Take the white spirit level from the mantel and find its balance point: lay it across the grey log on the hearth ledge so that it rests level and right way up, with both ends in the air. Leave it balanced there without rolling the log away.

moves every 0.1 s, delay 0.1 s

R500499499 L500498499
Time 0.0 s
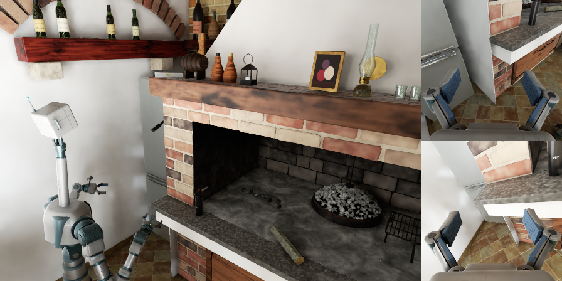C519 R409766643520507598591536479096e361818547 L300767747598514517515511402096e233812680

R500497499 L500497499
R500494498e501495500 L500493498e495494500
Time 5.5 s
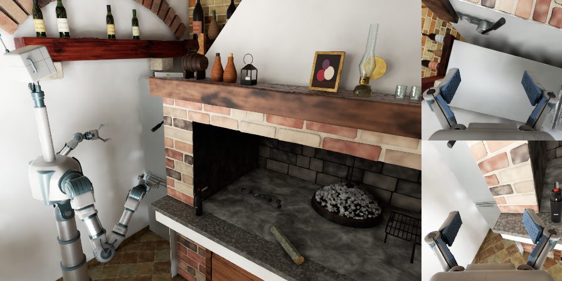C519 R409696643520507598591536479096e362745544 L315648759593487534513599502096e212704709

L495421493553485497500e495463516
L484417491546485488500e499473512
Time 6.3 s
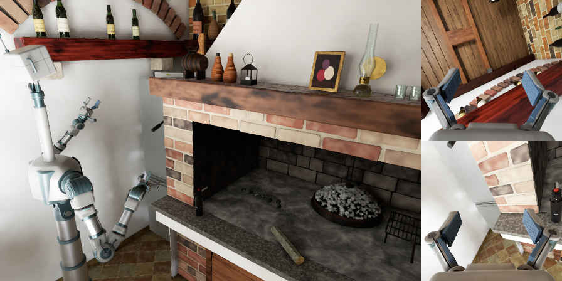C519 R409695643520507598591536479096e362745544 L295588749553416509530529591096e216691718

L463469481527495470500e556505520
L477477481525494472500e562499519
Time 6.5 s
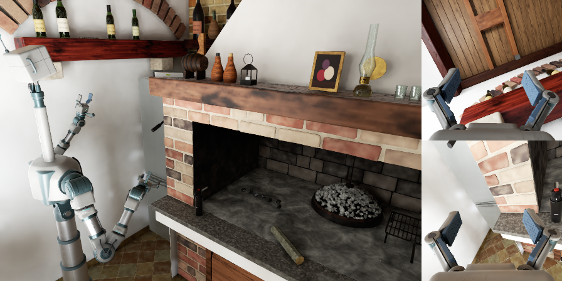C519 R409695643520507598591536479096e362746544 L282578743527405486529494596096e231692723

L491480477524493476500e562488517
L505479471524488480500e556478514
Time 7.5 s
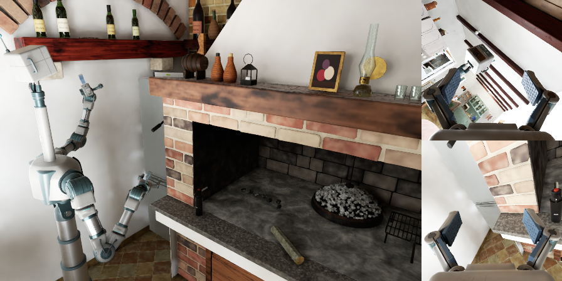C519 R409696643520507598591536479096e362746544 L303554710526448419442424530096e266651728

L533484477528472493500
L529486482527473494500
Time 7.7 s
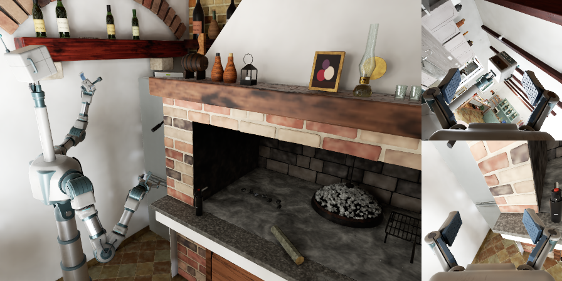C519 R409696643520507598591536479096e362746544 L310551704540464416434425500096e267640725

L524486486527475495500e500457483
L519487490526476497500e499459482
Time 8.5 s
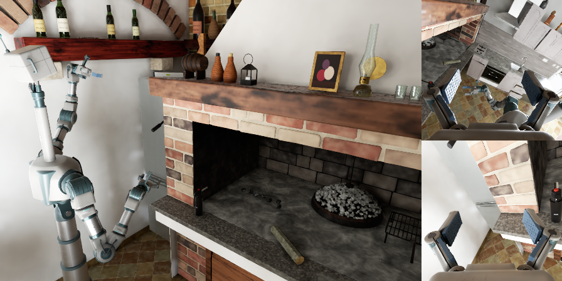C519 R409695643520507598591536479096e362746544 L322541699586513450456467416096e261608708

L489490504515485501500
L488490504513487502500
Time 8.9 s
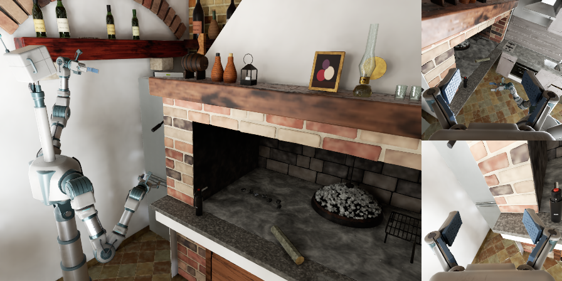C519 R409695643520507598591536479096e362746544 L318537701593524473476486404096e256600700

L488493502508491502500
L490494501506493502500e499493490
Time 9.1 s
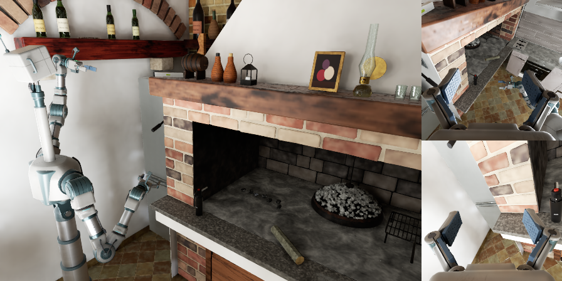C519 R409695643520507598591536479096e362746544 L316536702595527482483493402096e254598697

L492495500505495501500e500495493
L494497499503497501500e499497495
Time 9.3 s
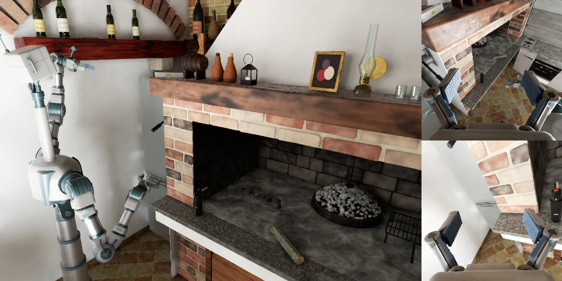C519 R409695643520507598591536479096e362746544 L313535703595528487488497401096e254597696

L496498499502498501500
L498498499501499500500
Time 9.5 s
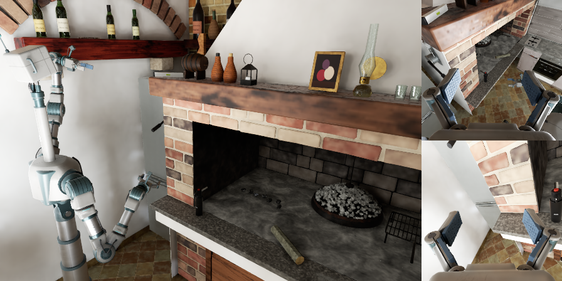C519 R409696643520507598591536479096e362746544 L312534703595529490490499401096e254596695

hold
hold
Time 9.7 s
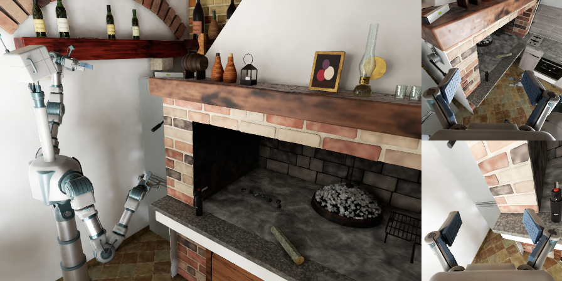C519 R409696643520507598591536479096e362746544 L312534703595529491490500400096e254596695

hold
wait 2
L499498496
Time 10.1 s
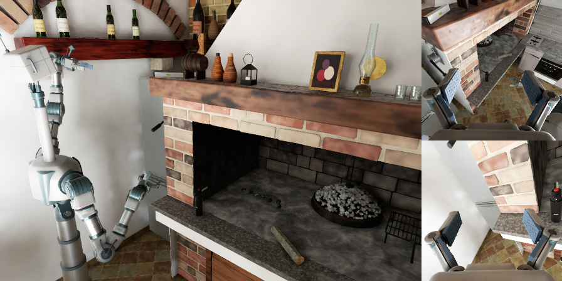C519 R409696643520507598591536479096e362746544 L312534703595529491490500400096e254596695

L499497496
hold
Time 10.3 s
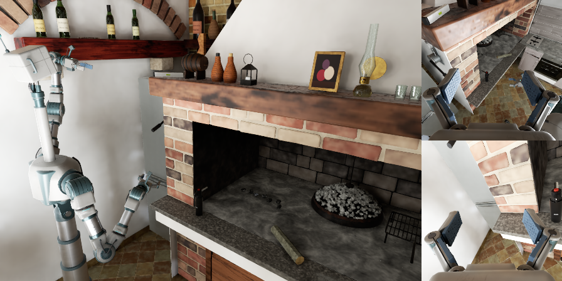C519 R409696643520507598591536479096e362746544 L312534703595529491490500400096e254596695

hold
L499499498
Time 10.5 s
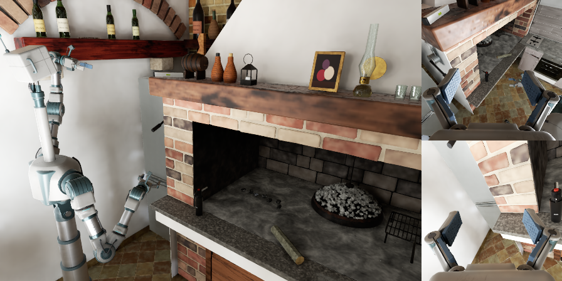C519 R409696643520507598591536479096e362746544 L312534703595529491490500400096e254596694

hold
B503500500
B510501499
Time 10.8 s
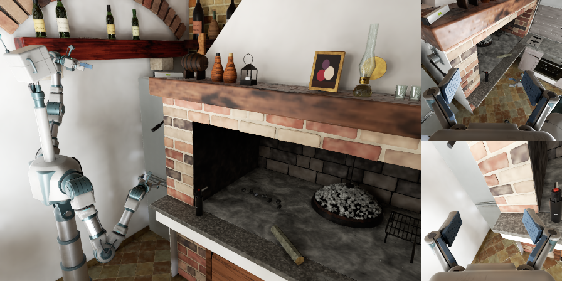C519 R409695643520507598591536479096e362746544 L312534703595529491490500400096e254596695

B520502497
B530502496
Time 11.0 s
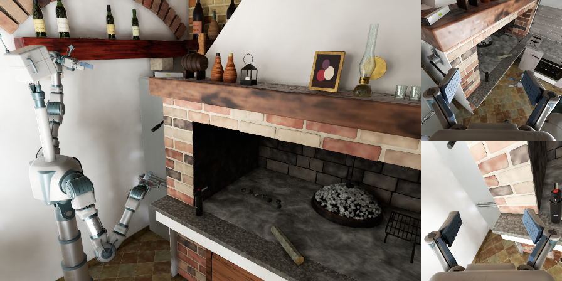C519 R411695645520507598591536479096e365746547 L314533704595529490490500401096e257596698

B539503495
B546503494
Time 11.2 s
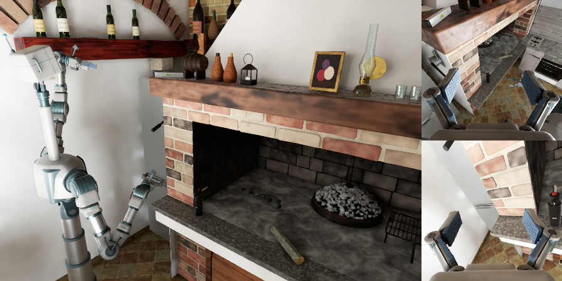C519 R417695650521507598591536478096e370746553 L321534711595529490489500401096e264596705

B552504493
B559504492
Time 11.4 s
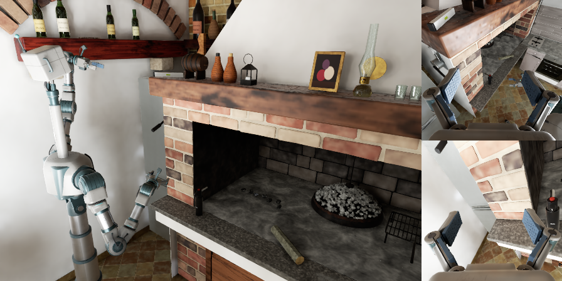C519 R426696658522507597590536477096e377746560 L331534720595529489488500401096e272596713

B563504491
B566504491
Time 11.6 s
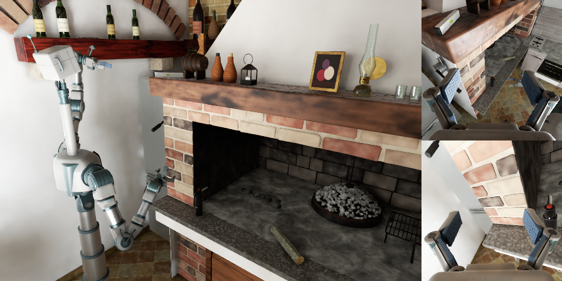C519 R433695664523507597590536476096e381746565 L338534727595529488487500401096e277596718

L501499500 B567505491
B568505491
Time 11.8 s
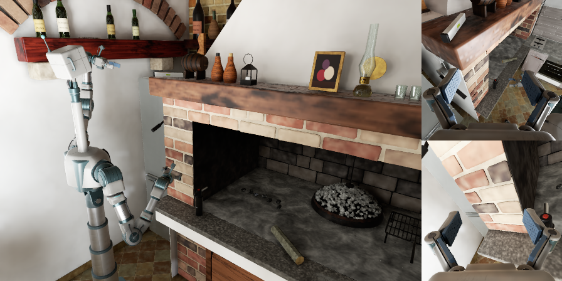C519 R447696676524507597590536475096e395746579 L353534741595529486485500401096e294596735

B567505491
B564505492
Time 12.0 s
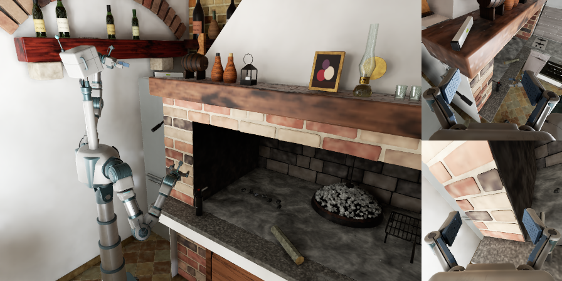C519 R455696683525507596589536474096e400746584 L362534749594529485484500401096e300596741

B561504492
R498498497 B556504493
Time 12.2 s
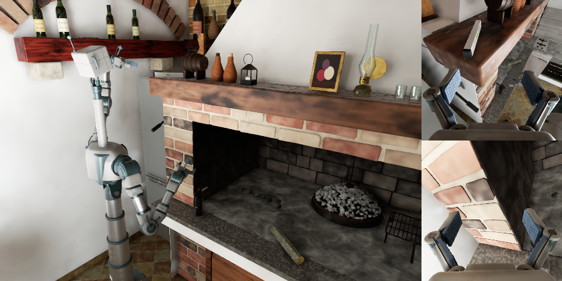C519 R465696692526508596589536473096e409746593 L373534758594529484483500401096e311596751

B549503494
B542503494
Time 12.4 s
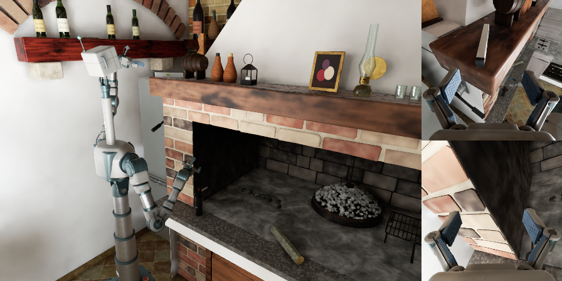C519 R476696700528508596589536471096e420746605 L385534768594529483482500402096e325596764

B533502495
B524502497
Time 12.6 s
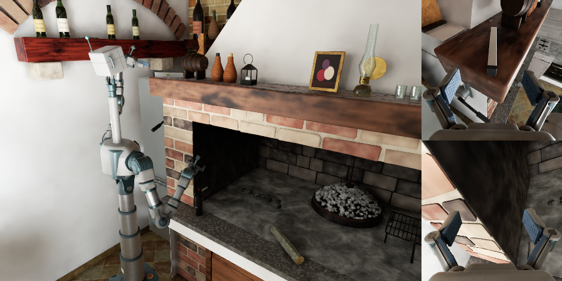C519 R481696704528508596588536471096e423746607 L390534773594529482481500402096e329596767

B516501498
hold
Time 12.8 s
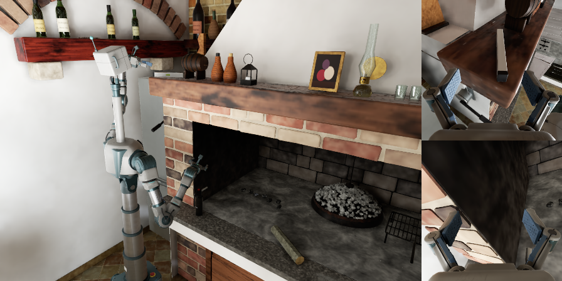C519 R485696707529508596588536471096e427746611 L394534776594529481481500402096e334596771

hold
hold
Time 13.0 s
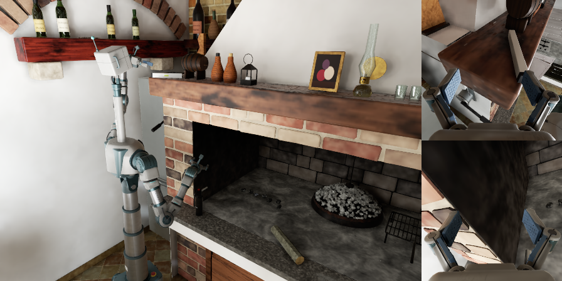C519 R485696707529507595588536470096e428746612 L394534776594529481481500402096e335596773

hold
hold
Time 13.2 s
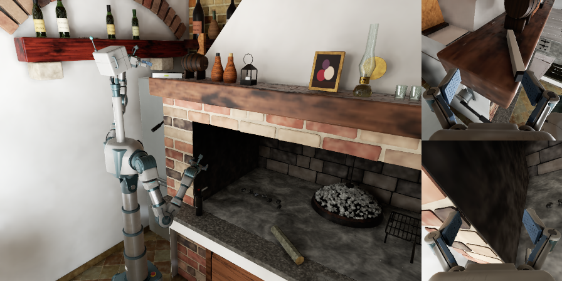C519 R484695706529507595588536471096e428746612 L393534775594529481481500402096e335596773

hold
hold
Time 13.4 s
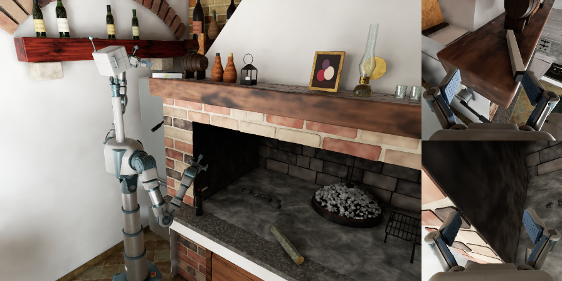C519 R485696706529507595588536471096e428746612 L394534775594529482481500402096e335596773

hold
hold
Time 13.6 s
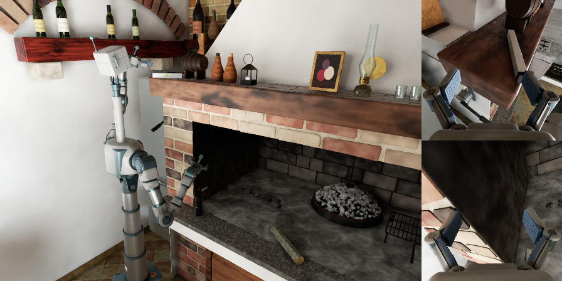C519 R485696706529507595588536471096e428746612 L395534775594529481481500402096e335596773

L500500492500500501464
L505502486501500503500
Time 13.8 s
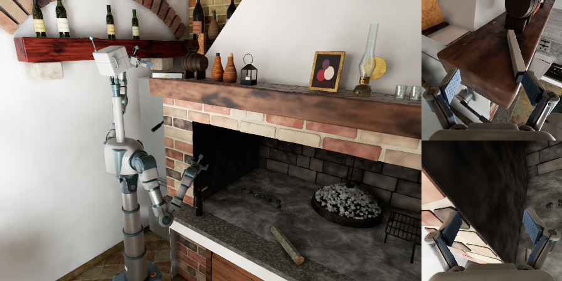C519 R485695706529507595588536471096e428746612 L394534774594530481481500402096e336596773

L510504477501500505500
L512505470501500506500
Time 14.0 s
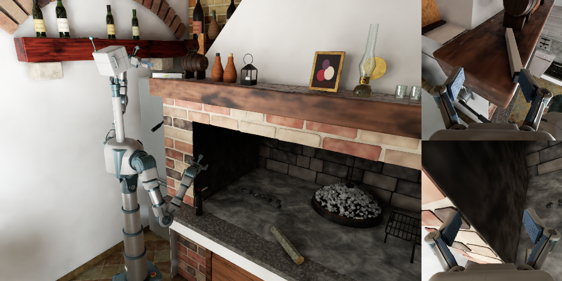C519 R485696706529507595588536470096e428746612 L396535772593532482481500402078e336596772

L514506465502500507500
L514507465501500507500
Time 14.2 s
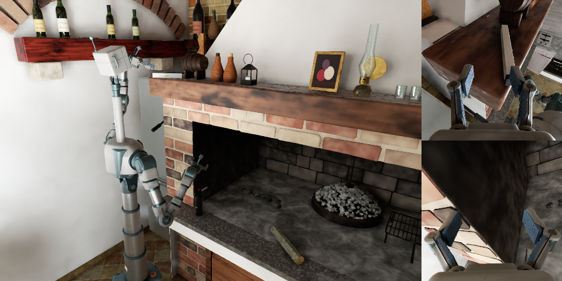C519 R485696706529507595588536470096e428746612 L399537763591538482481500402060e339594770

L514509471501500506500
L514511481501500504500
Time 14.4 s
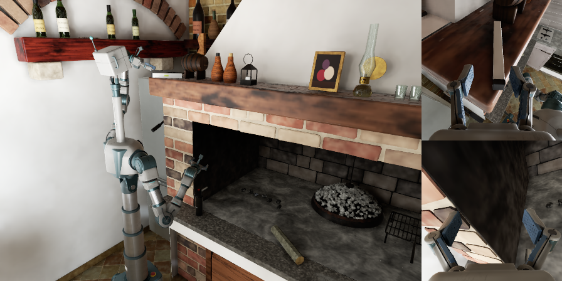C519 R485696706529507595588536471096e428746612 L402539756589543483481500402060e341594769

L513512490
L512512495
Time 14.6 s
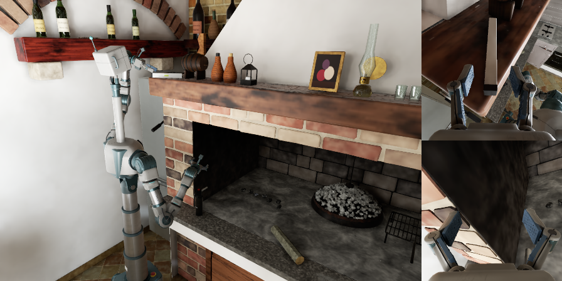C519 R485696706529507595588537471096e428746612 L406542753588544484481500402060e343595771

L512512497
L511513497
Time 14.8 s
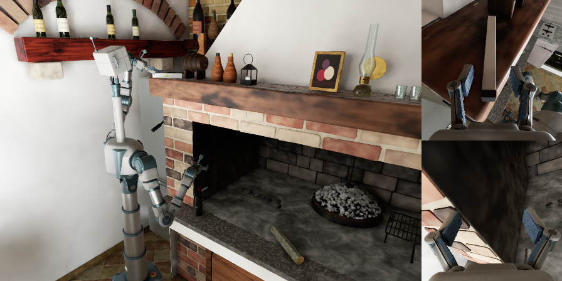C519 R485696706529507595588537471096e428746612 L409545753588544483481500402060e344598773

L509510497
L506507498
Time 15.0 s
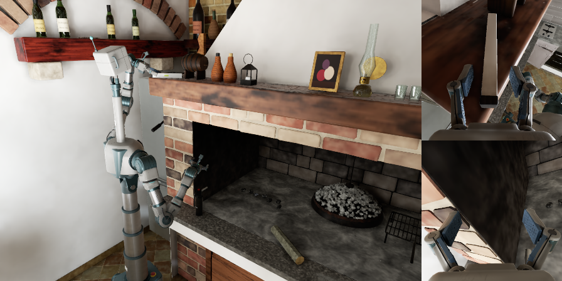C519 R485696706529507595588536471096e428746612 L411548752588544483481500402060e345600776

L503503498
hold
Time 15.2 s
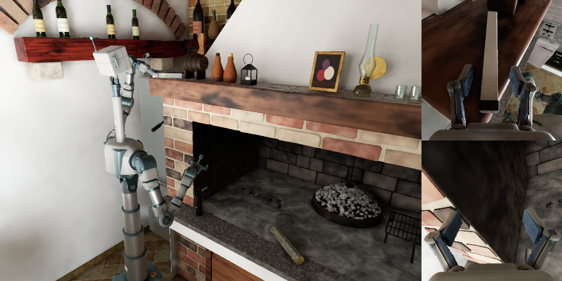C519 R485696706529507595588536471096e428746612 L412549752588544483481500402060e345600776

L498499499
hold
L498499500500500500460
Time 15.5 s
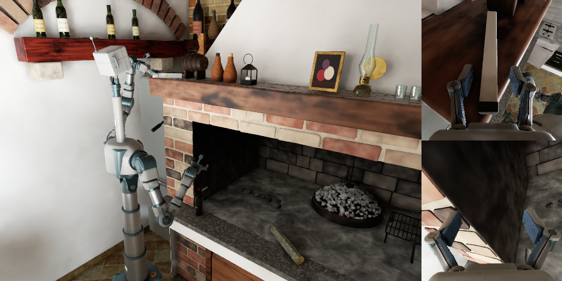C519 R485696706529507595588536471096e428746612 L413549752588544483481500402060e345600776

L498499500500500500460
L499499499500500500460
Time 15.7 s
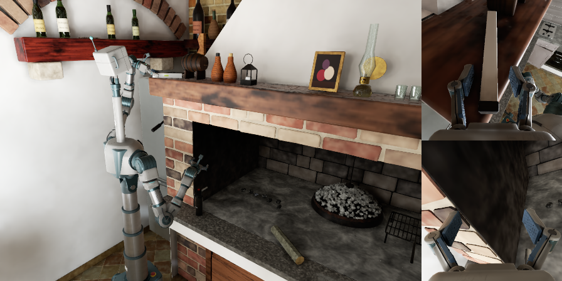C519 R485696706529507595588536471096e428746612 L412549752588544483481500402054e345600776

L499499499500500500460
L500500500500500500471
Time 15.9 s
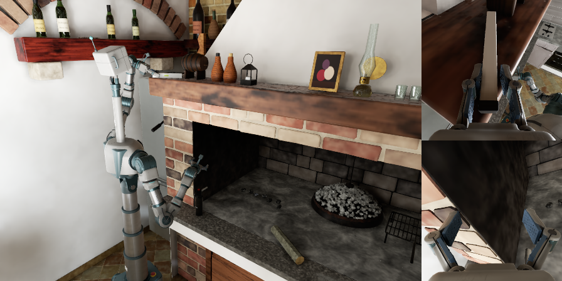C519 R485696706529507595588536471096e428746612 L412549752588544483481500402021e345600776

hold
L499499501
L497494500500500498500
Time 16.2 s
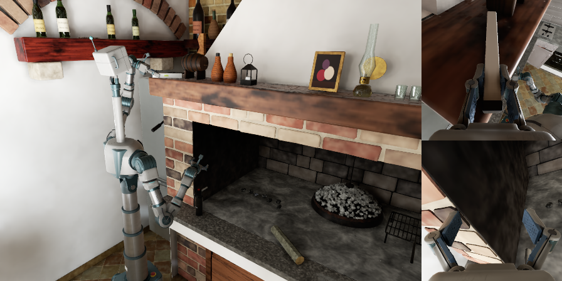C519 R485696706529507595588536471096e428746612 L412549752588544483481500402021e345600776

L493488499499500496500
L488484496499500494500
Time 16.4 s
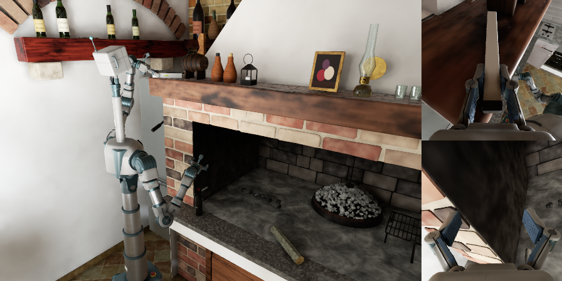C519 R485696706529507595588537471096e428746612 L412547752589542482481500402021e345600776

R498498499 L484483493499499493500
L483484491500496492500
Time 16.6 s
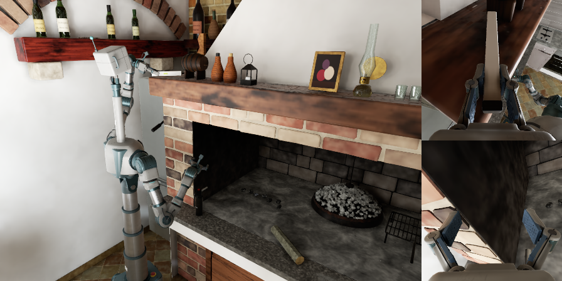C519 R485696706529507595588537471096e428746612 L410544751591538482481500402021e343599776

L483487490500492492500
L481489487500490492500
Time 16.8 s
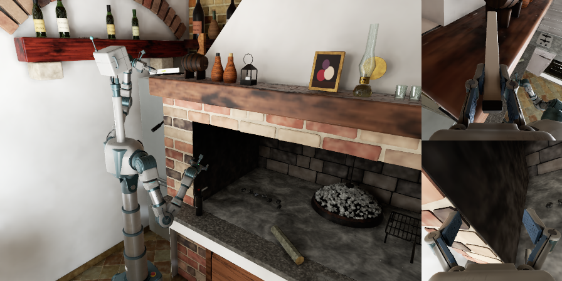C519 R485696706529507595588536471096e428746612 L406541750593533486485500401021e340599776

L478490485500489491500
L476490484500488491500
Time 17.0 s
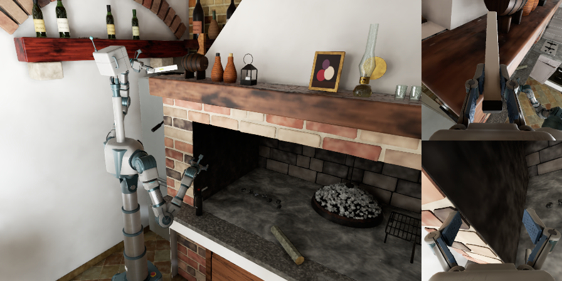C519 R485696706529507595588536471096e428746612 L403540748595529492491501400021e338599776

L477490485500488492500
L481491487500490493500
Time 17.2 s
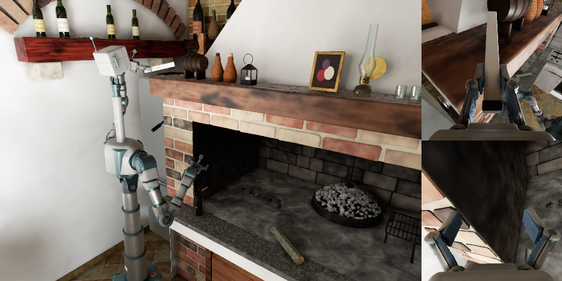C519 R485696706529507595588536471096e428746612 L398538745598522501501501400021e334598775

L486493490500493494500
L490495493500495496500
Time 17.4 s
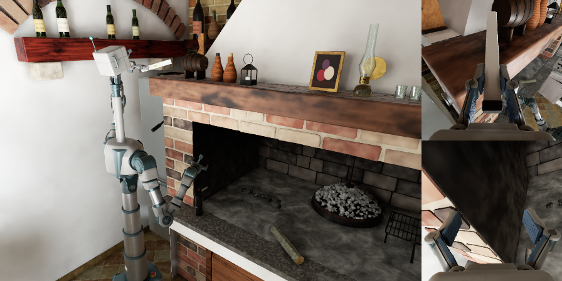C519 R485695706529507595588536471096e428746612 L393536742598515510510500401021e330596773

L493496496500497498500
L496497498500498499500
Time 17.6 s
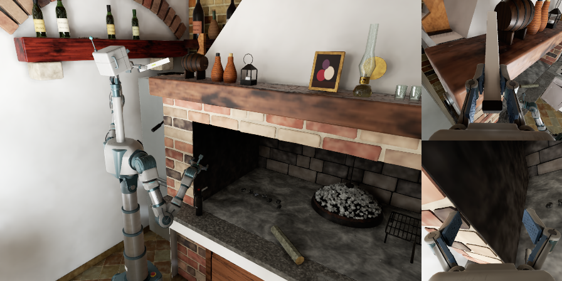C519 R485696706529507595588536471096e428746612 L392535741598513514514500401021e329596773

hold
L498499498
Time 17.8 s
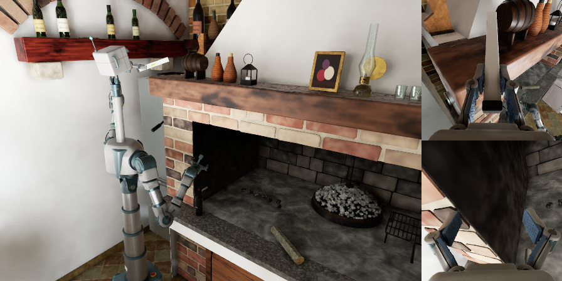C519 R485696706529507595588536471096e428746612 L391535741598513515515500401021e329596772

hold
hold
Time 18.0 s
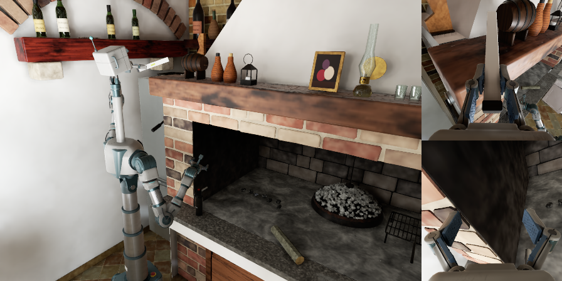C519 R485696706529507595588536471096e428746612 L391535740598513515515500401021e329596772

hold
hold
L498499500
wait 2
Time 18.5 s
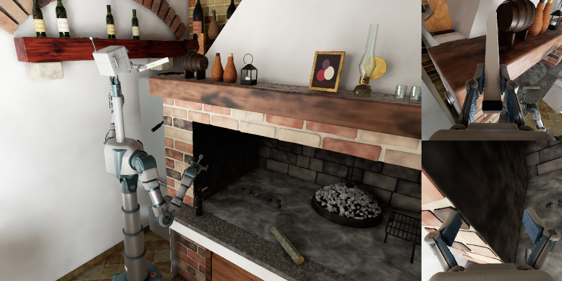C519 R485696706529507595588536471096e428746612 L391535741598513515515500401021e329596773

hold
B499498500
B498492499
